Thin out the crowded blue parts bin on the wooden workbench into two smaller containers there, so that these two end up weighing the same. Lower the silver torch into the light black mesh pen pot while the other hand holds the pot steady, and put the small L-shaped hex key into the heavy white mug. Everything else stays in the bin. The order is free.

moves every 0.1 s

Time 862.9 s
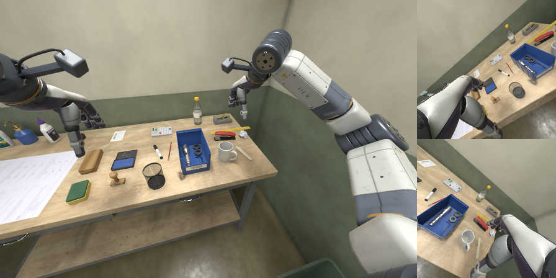C537 R528560370500600500476500597096t515488623i521606624m504606625r487607622l472604602e600555318 L429553319500600500524500403096t515512623i521394624m504394625r487393622l472396602e370535251

hold
B500500494
B500500479
B500500461
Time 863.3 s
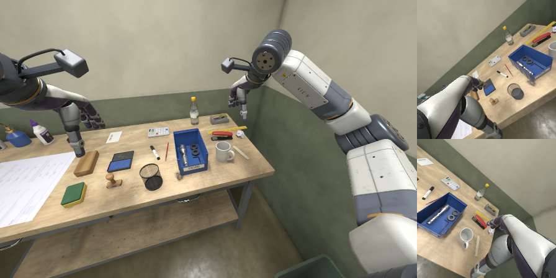C537 R528560370500600500475500597096t515488623i521606624m504606625r487607622l472604602e599555320 L429553319500600500524500403096t515512623i521394624m504394625r487393622l472396602e370535249

B500500450
B500500451
B500500465
B500500484
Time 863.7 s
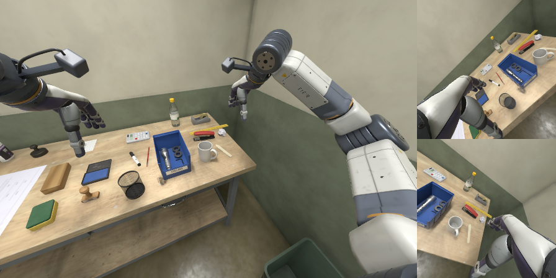C537 R528560370500600500476500597096t515488623i521606624m504606625r487607622l472604602e599555318 L428553319500600500524500403096t515512623i521394624m504394625r487393622l472396602e369535251

hold
hold
hold
hold
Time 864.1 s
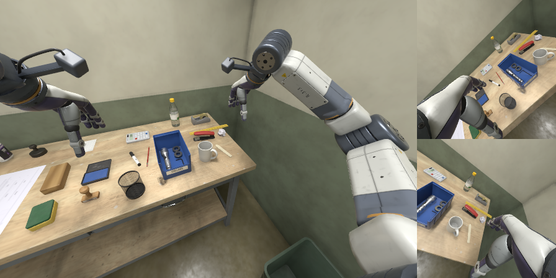C537 R528560370500600500475500597096t515488623i521606624m504606625r487607622l472604602e600555318 L429553319500600500524500403096t515512623i521394624m504394625r487393622l472396602e370535251

hold
hold
hold
hold
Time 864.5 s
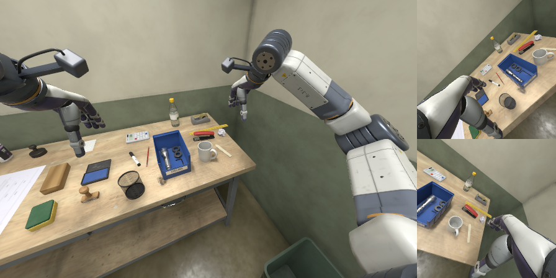C537 R528560370500600500476500597096t515488623i521606624m504606625r487607622l472604602e600555318 L429553319500600500524500403096t515512623i521394624m504394625r487393622l472396602e370535251

Lr500503501
Li501500500m501500500r500525500l501510505
Li502500500m502500500r501555484l504540505
Lr502560458l507563484
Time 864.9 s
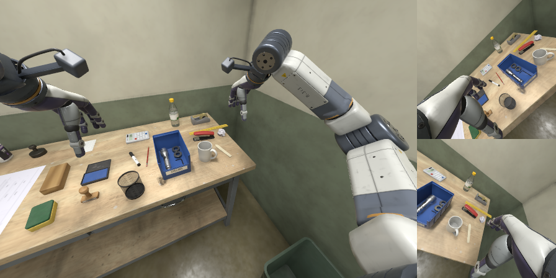C537 R528560370500600500476500597096t515488623i521606624m504606625r487607622l472604602e600555318 L428553319500600500524500403096t515512623i522395624m505394625r488420621l473409608e370535251

Li502500500r502540445l506553458
Lr501514460l502526456
Lr501502483l501504471
Lr501500496
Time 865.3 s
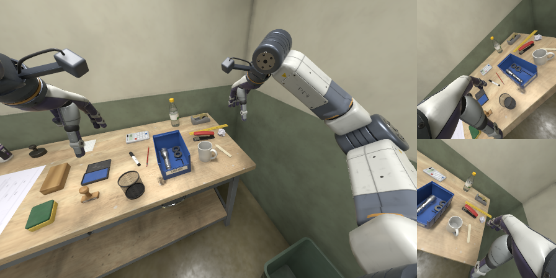C537 R528560370500600500476500597096t515488623i521606624m504606625r487607622l472604602e600555318 L429553319500600500524500403096t515512623i524395624m506394625r490460567l478461563e370535251

Lt500494501i500509501m500507500l501500495
L501503503500502500500t500488501i500515501m500512500
L502506506500504501500t500488501i500514501m500512500
L505510511499508502500t500487500i500511500m500512500
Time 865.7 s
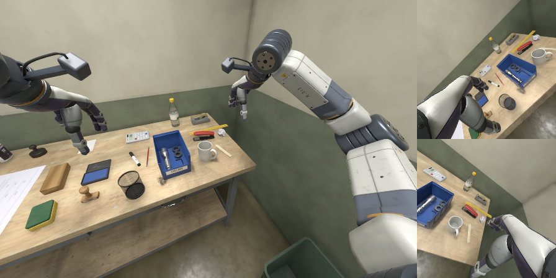C537 R528560370500600500476500597096t515488623i521606624m504606625r487607622l472604602e600555318 L429555321499600500521500402078t515501624i524409626m506406625r491460566l479461560e370536251

L507514516498511502500t500488500i500511500m500512500
L509519521498514503500t500487500i500510500m500512500
L511523525498517503500t500494500i500501500m500502500
L512525527498519503500t501481498i499507499m500508498r500500497l500499498
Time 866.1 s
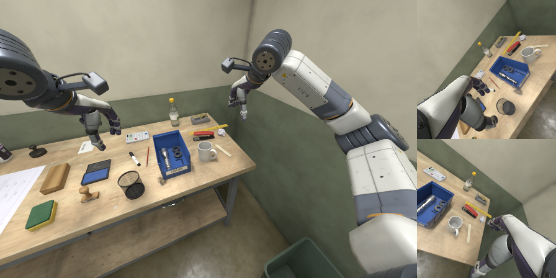C537 R528560370500600500476500597096t515488623i521606624m504606625r487607622l472604602e600555318 L432562328495600497502497400056t515488624i524418626m506416625r491460566l479461559e372539256

L512526528498519503500t500496500i500503500m500503500r500500499l500499500
L512526529498519504500t501483498i499512499m500511499r499500498l500499498
L513526529498520504500t499507501i501498500m500500501r499500502l500500501
L513526529498520504500
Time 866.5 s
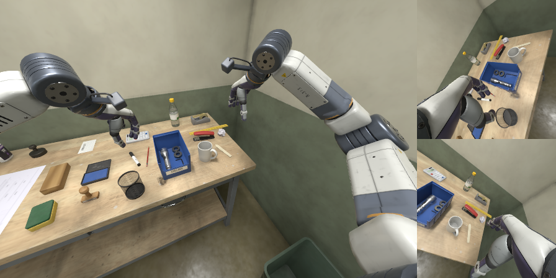C537 R528560370500600500476500597096t515488623i521606624m504606625r487607622l472604602e600555318 L437572339489599496476493403040t515479624i523424625m506423625r490460565l478461558e375543264

L512526528499520503500e511510519
L512527529499520503500i500498500
L512526528498520503500
L513527528498520504500
